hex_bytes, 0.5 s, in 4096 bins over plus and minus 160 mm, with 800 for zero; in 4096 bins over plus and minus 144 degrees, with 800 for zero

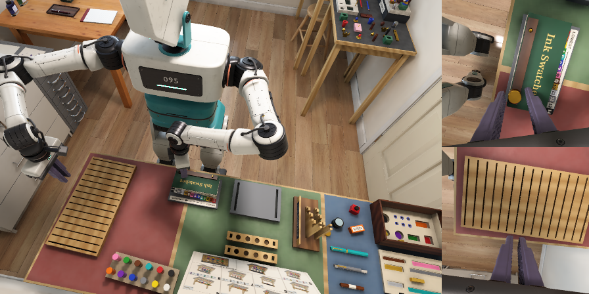R -510 875 397, 0 100 0, -21 0 -98, 10. L -98 945 471, 0 100 0, 20 0 -98, 37. Base. Camera 1032, 5 85 53, 100 -5 0

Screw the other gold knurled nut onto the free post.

800800800800800800EB7ADDAAE6298038036E3B5D800800800
